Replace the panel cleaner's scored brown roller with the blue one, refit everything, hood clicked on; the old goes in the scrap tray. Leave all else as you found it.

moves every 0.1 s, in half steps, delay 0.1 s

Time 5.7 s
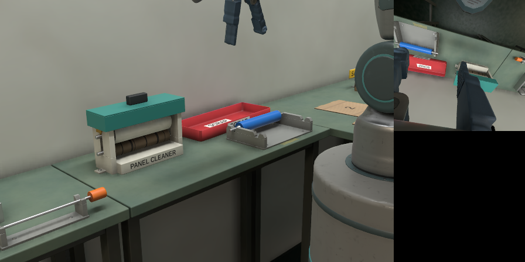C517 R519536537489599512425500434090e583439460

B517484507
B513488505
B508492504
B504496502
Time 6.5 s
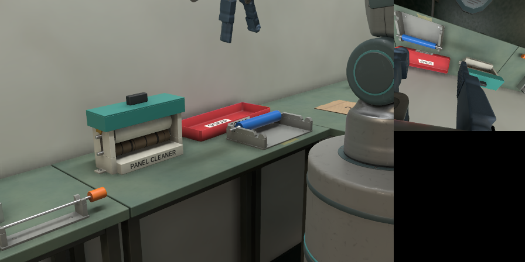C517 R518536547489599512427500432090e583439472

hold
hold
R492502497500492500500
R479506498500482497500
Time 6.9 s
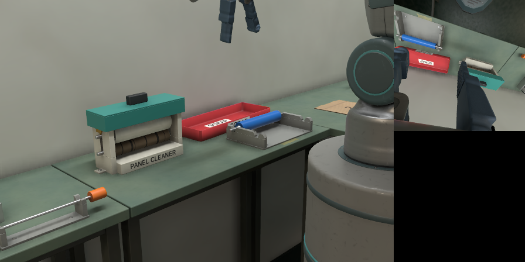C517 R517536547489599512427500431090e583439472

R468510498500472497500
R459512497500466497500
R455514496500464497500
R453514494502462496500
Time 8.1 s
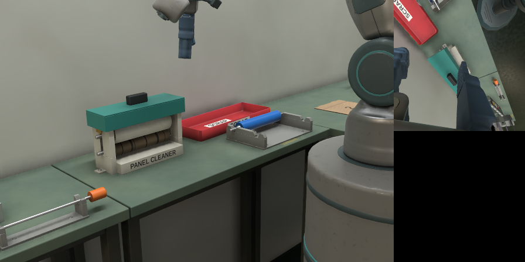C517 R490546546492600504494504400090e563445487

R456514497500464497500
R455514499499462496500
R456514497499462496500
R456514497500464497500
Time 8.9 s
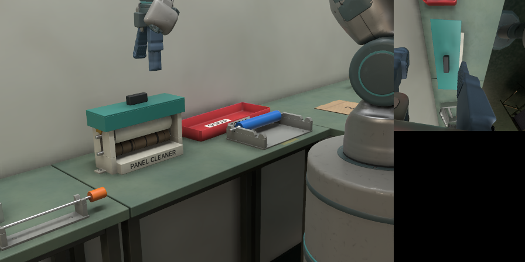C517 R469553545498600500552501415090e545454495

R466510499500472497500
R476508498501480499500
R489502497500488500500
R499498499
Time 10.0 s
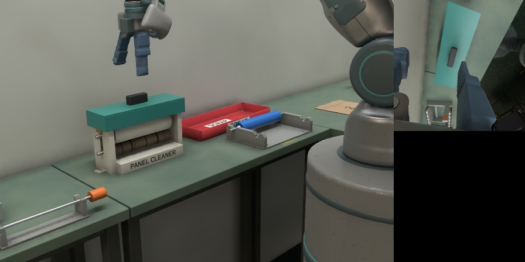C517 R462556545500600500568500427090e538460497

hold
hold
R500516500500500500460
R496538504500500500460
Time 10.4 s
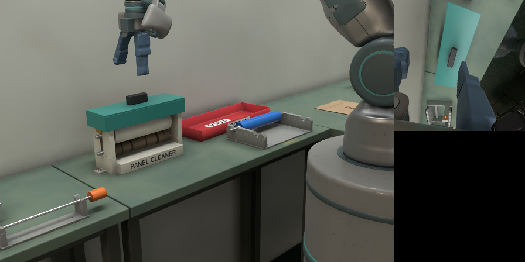C517 R462556546500600500568500427090e538459497

R491556505500500500460
R491560505500500500464
R496556501
R500548500
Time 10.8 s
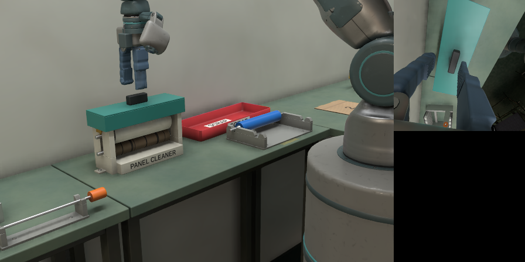C517 R460567547501600500568499427050e534464500

R501532501
R500520503
hold
R501500501
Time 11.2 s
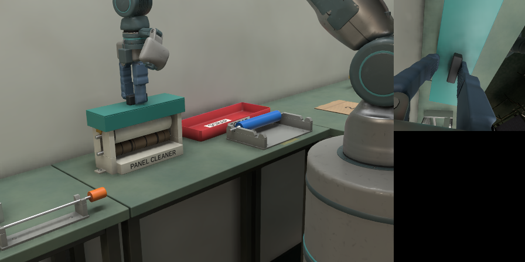C517 R459575547501600500568499427043e531467501

R503498500
hold
hold
R503498500501500501466
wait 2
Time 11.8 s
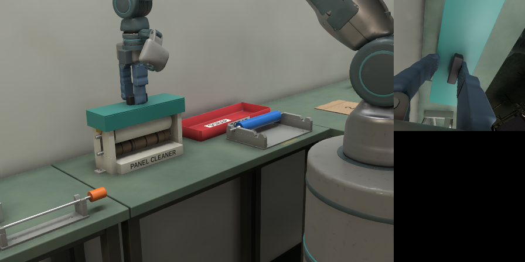C517 R459575547500600500568500427043e531467501

hold
hold
hold
hold
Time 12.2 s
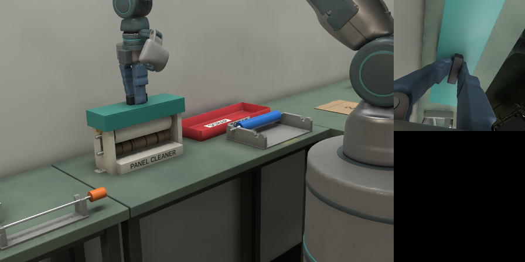C517 R459575547500600500568500427017e531467501

hold
R500494503
R496490507
R496482507
R496472507
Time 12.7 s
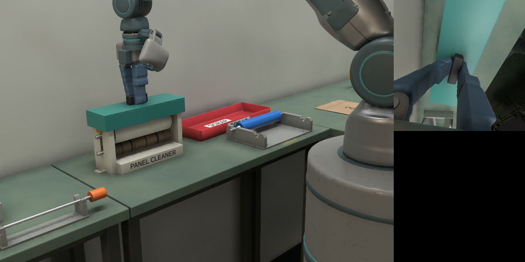C517 R459575547500600500568500427017e530467502

R500466503
R507456496
R512434489
R517424483
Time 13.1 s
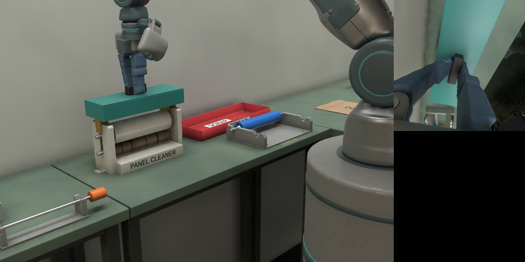C517 R458569548500600500568500427017e532465500

R536452460
R554492438
R560526429
R556548434
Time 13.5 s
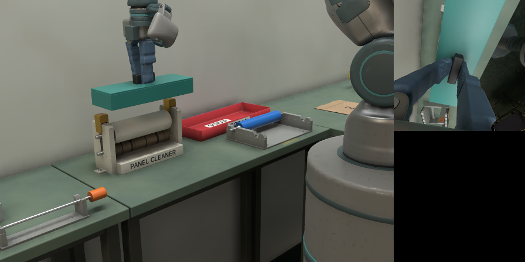C517 R467560538499600501568501427017e541457494

R545572449
R535586461
R528592468
R523592472
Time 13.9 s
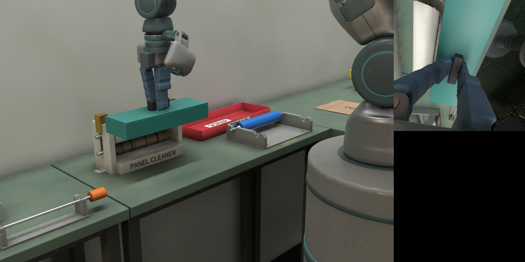C517 R476577527500600501568500427017e543454490

R522592477
R520590481
R515576486500502500500
R507558493
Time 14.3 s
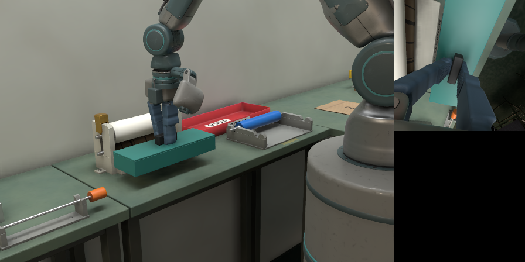C517 R479595523500600500569500427017e536459493

R504538499
R503520500
R503506500
R503502500
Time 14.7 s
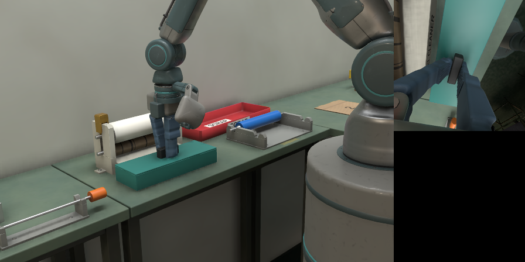C517 R480604522500600501568501427017e532463495

hold
hold
hold
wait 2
R503500500
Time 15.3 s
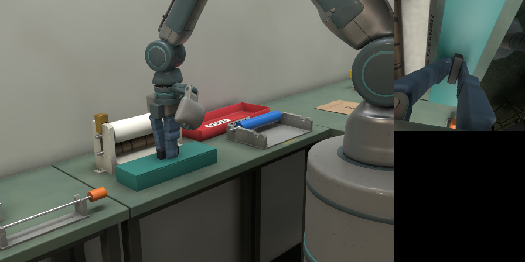C517 R480604522500600500568500427017e531464495

R503502500
R503496500
hold
hold
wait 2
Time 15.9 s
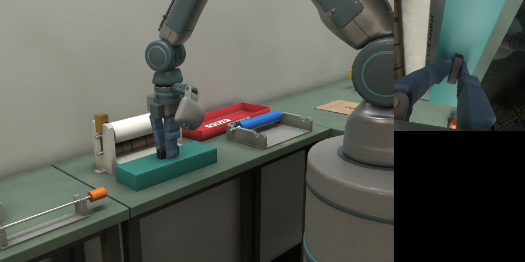C517 R480604522500600500568500427017e531463495

hold
R501500499
hold
R504500499
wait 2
R503500500500500500525
hold
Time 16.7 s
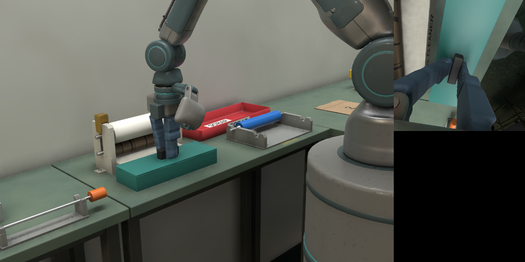C517 R480604522500600500568500427017e531464495

R503498500
R503494500
R504476499
R507454499
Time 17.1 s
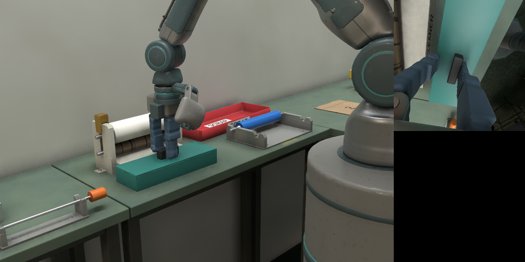C517 R480604522500600500568500427042e531463495

R507432513
R505418537
R504420562
R505432581
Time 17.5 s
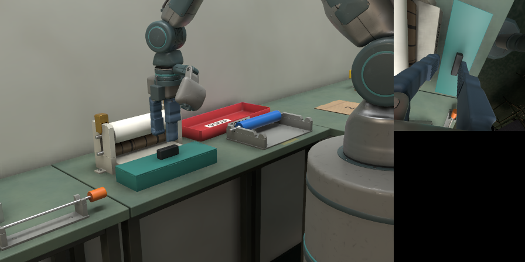C517 R481591525500600501568500427042e538458493

R503442591
R503448593500500500500
R505454595
R505462595
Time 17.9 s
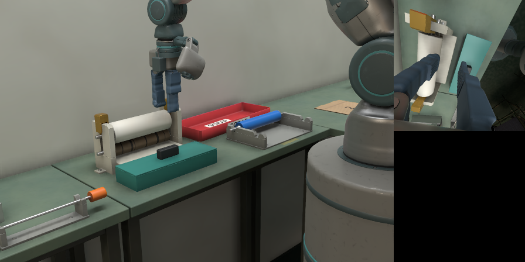C517 R481578544500600500568500427042e543457499

R505480584
R504502568
R502528540
R498544516
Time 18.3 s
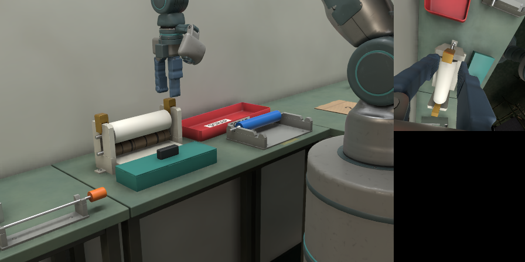C517 R481574561500600499568499427042e542462507

R494536506
R493520504
R497508503
hold
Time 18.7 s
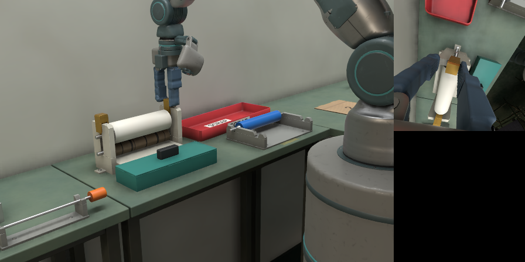C517 R480582565500600500568500427042e539466511

hold
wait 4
R500498497
hold
hold
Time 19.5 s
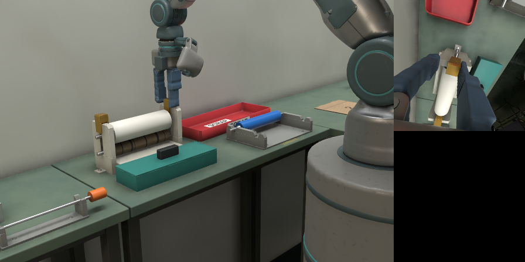C517 R480583565500600500568500427042e539466511

hold
R503496497500500500469
hold
R501498499
hold
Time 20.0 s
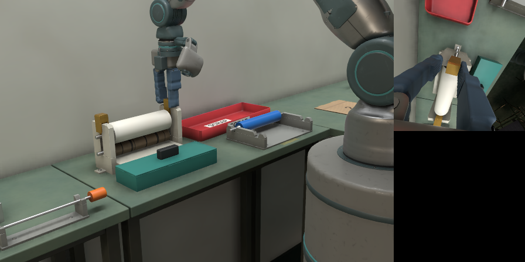C517 R480582565500600500568500427026e539466511

hold
hold
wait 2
R501478499
R504456499
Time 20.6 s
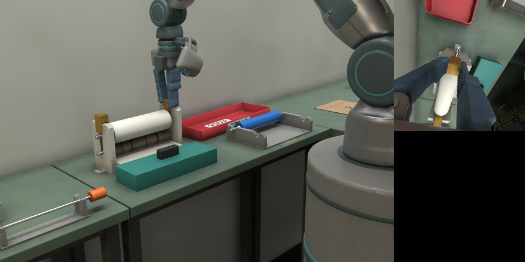C517 R480582565500600500568500427023e539466511

R506432497
R513426496
R543458490
R573508486
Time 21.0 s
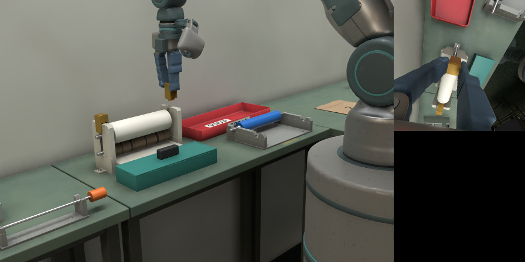C517 R482569565500600500568500427023e543461507

R578552484
R567578486
R554592487500498500500
R548596490
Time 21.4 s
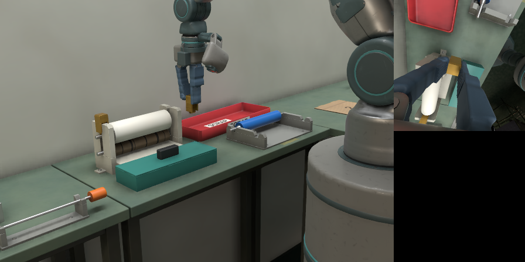C517 R497582562500600500568500427023e549458507

R543592490
R533586491
R520566495
R509544497
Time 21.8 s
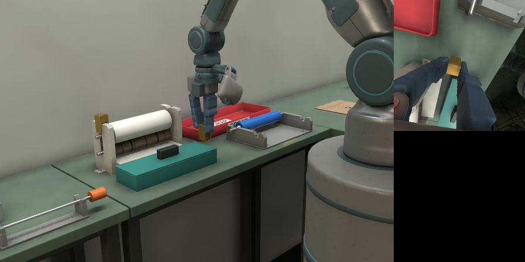C517 R505602560499600500569500427023e546463514

R503524497
R503512497
R501502499
hold
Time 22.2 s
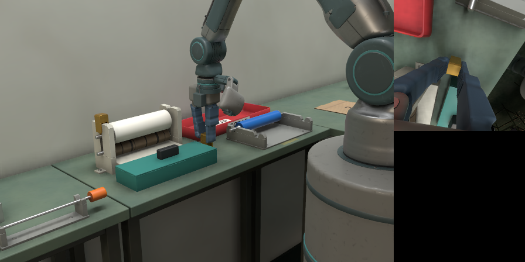C517 R505607560499600500569501427023e544467516

hold
hold
hold
R501496499
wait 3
R501498499500500500522
hold
hold
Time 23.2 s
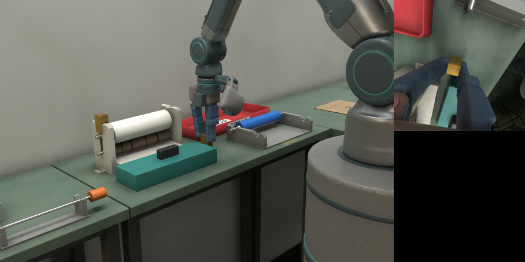C517 R505607560500600500569500427025e544467517

hold
R503490497
R503470494
R502444493
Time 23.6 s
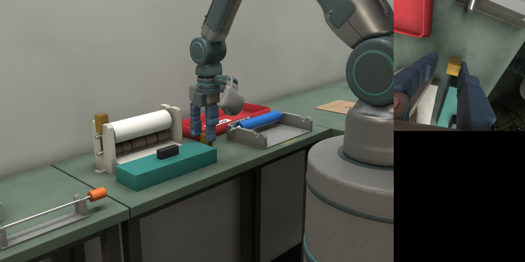C517 R505607560500600500569500427045e544466516

R497418491
R486402488
R468402481
R448416472
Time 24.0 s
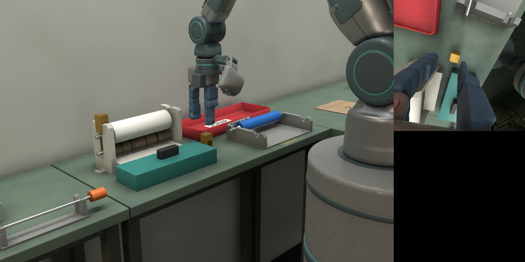C517 R504591558499600500569501427045e550458509

R427438461
R414458452
R408476449
R407484448
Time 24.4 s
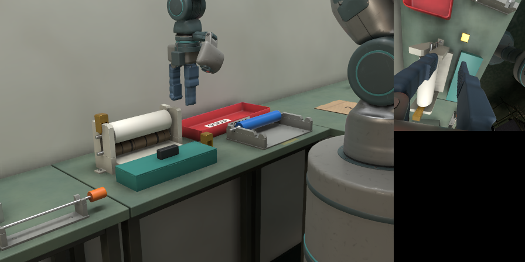C517 R490577551500600500569500427045e548456501

R407486448
R407488448
R407488451
R407488451
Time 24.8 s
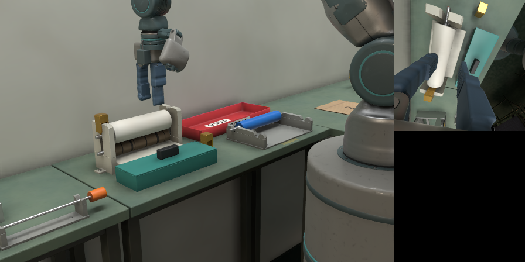C517 R469574540500600500568500427045e538460497

R408488449
R414494452
R426504460
R444518470
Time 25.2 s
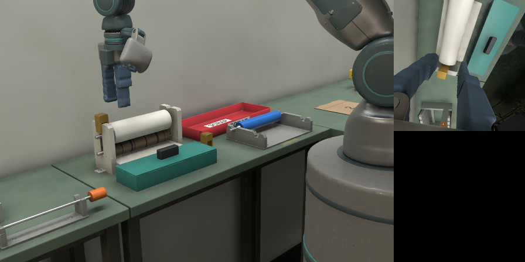C517 R448573530501600500568500427045e526467493

R471534486
R490542501
R497532508
R498518507
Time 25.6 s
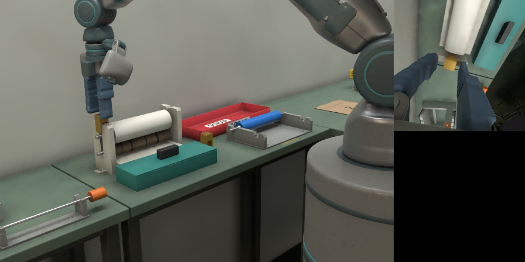C517 R440580526500600500569500427045e519473493

hold
hold
hold
hold
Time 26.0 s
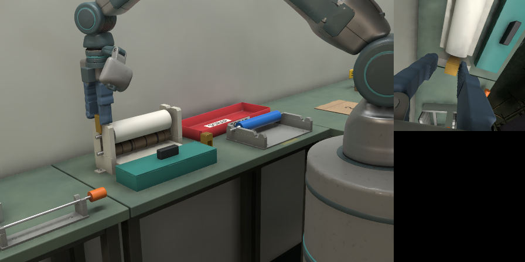C517 R439582527500600500569500427045e518475494

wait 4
R504496502
hold
hold
R503498500
hold
R501498501
hold
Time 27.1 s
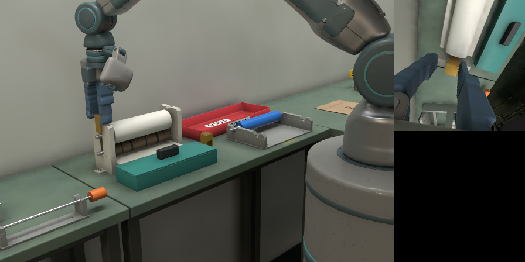C517 R439582527500600500569500427045e518475494

R501496501
hold
hold
hold
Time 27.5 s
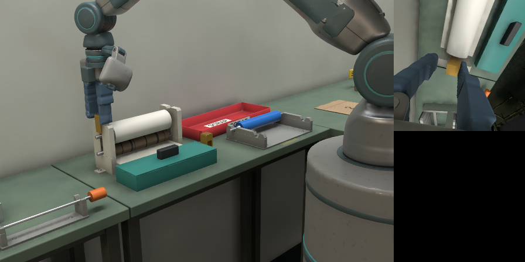C517 R439582528500600500569500427045e518475494

hold
R503498500500500500466
hold
hold
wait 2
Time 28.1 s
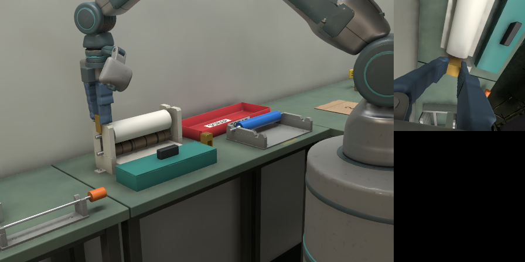C517 R439583528500600500569500427023e518475494

hold
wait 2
R503478500
R503460500
R504440499
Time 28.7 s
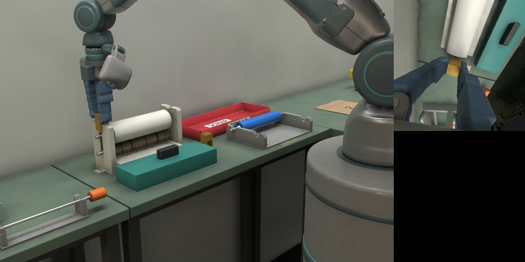C517 R439580528500600500569500427023e518475494

R503438492
R497466465
R490508435
R488540423501500501500
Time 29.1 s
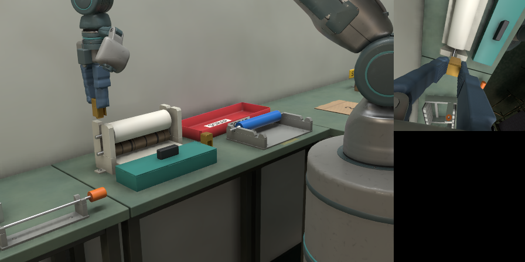C517 R438572523500600500568500427023e521471491

R488556426
R491564429
R491568432
R491568432501502501500
